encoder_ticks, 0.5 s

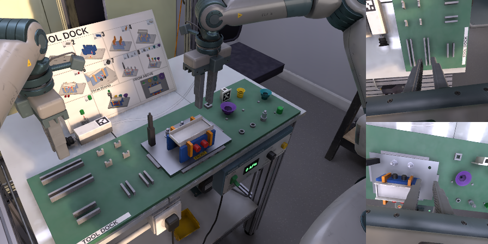R joints 136 18 -117 92 -47 82 59, 566 -66 983, 0 0 -100, 1 -100 0, 30. L joints 137 45 -117 88 -59 99 -48, 584 345 1015, 0 0 -100, -100 -8 0, 22. Torso joints 461. Base. Camera 60 400 1485, 60 -46 -65, -60 -80 2
3595,2257,720,3090,1511,2983,2721,30,3607,2562,717,3049,1376,3180,1506,22,461,0,0,2048

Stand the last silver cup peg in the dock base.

3662,2455,667,3286,1469,2981,2707,30,3607,2563,716,3048,1376,3180,1505,22,461,0,0,2048
